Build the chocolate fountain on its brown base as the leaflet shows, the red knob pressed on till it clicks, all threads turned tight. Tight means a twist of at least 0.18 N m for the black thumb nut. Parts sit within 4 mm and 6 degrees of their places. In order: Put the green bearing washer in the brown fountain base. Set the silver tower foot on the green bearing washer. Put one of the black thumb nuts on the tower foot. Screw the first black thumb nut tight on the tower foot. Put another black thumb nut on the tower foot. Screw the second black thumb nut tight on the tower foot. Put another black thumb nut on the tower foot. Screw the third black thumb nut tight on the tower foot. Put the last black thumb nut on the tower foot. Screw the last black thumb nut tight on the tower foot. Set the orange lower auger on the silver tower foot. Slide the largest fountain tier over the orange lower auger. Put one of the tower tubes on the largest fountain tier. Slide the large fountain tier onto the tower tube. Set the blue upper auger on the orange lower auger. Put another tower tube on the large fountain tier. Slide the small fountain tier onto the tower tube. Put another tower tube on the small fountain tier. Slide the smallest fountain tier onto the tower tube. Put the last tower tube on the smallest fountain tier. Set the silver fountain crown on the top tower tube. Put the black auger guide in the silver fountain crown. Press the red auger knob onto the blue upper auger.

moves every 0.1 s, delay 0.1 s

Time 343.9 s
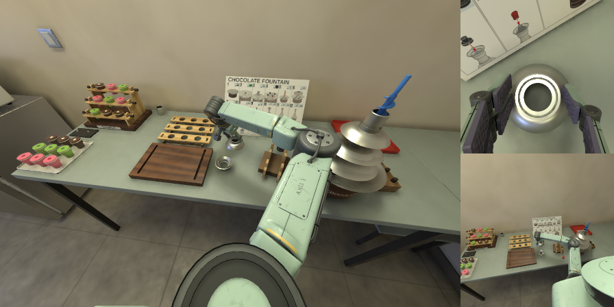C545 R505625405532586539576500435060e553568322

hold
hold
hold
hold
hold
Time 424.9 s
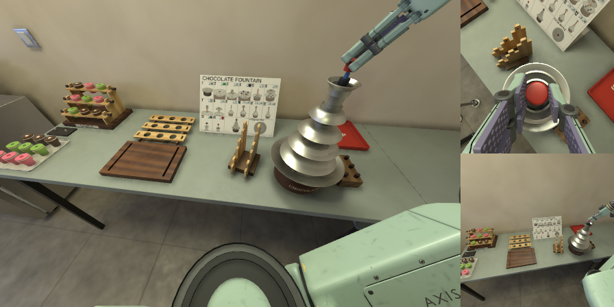C545 R572523352466586537573499568025e578533266

R491497499
hold
R500500500
hold
hold
R504501500
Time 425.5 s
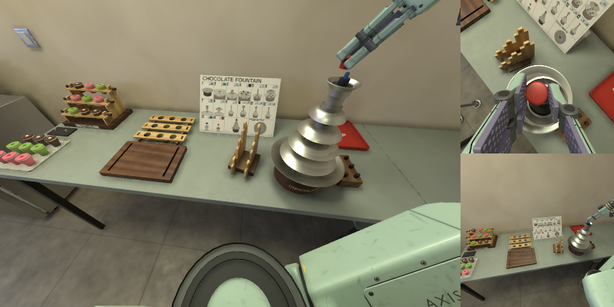C545 R569522352466586537573499568025e578532266

R508503500
R509504500
R508504500
R505503500
R502504500
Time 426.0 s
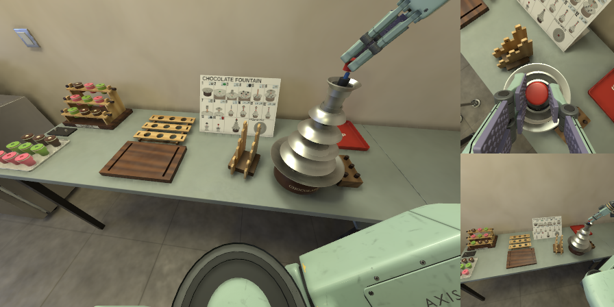C545 R572523352466586537573499568025e578533266

R500506500
R500507500
hold
hold
hold
